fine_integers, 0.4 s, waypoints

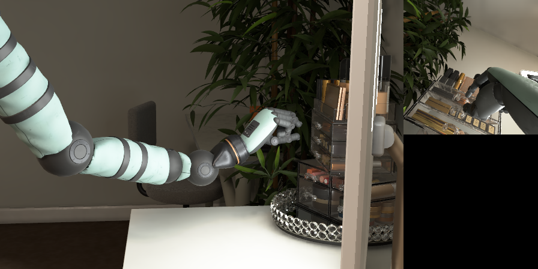R 631 376 954, 95 23 -21, 22 -3 97, 4, tips 15 33 124, 22 60 126, 5 44 74, -11 40 66, -27 37 59. Camera 318 -770 1144, 9 98 -17, 100 -9 0
63143,37633,95449,12995,15162,13117,378,1484,3319,12447,2162,6032,12555,500,4360,7398,-1131,4018,6598,-2697,3721,5907

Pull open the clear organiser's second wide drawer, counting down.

63150,37643,93705,12996,15164,13113,399,1490,3298,12451,2188,6064,12554,500,4433,7385,-1133,4017,6608,-2716,3715,5914
